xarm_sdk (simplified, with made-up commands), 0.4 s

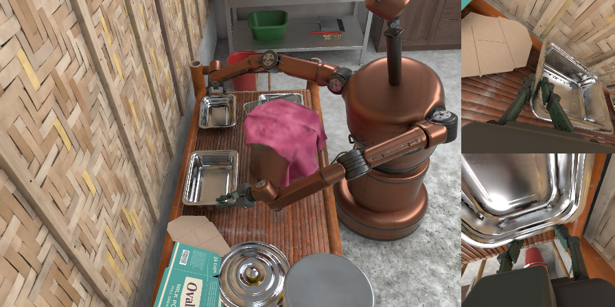R 344 -1017 39, -16 -33 -93, 76 -64 10, 79. L 897 -304 93, 40 -70 -59, -65 -67 36, 18. Camera 1479 614 1468, -42 -57 -70, -75 65 -8
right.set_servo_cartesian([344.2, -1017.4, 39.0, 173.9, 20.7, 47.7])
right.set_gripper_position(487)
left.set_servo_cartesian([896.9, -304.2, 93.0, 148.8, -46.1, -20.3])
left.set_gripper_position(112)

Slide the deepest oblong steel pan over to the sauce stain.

right.set_servo_cartesian([361.7, -998.0, 39.0, 174.3, 19.8, 49.0])
right.set_gripper_position(489)
left.set_servo_cartesian([864.5, -283.2, 93.3, 152.3, -40.7, -16.8])
left.set_gripper_position(0)
